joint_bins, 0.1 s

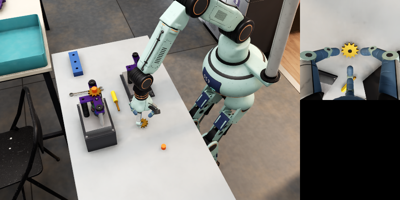R joints -7 38 99 -1 35 19, 496 63 41, 0 0 -100, 98 -20 0, 58, tips 0 -37 139, 32 18 138, -32 19 138. Torso joints 275. Base. Camera 899 843 1147, -33 -58 -75, -87 49 1

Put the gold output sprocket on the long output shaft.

128 132 128 128 125 128 103 128 128 128 128 128 128 128 128 128 128 128 128 128
